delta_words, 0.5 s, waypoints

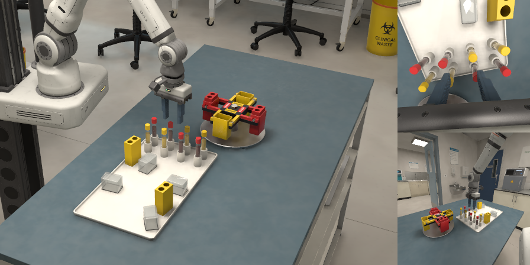R -54 947 1614, 1 100 0, -85 1 53, 44. Base. Camera 1093, 2 53 85, 100 -3 0

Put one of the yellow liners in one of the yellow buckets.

R left 120 down 25 near 47 cw 1 tipleft 1 B500500500
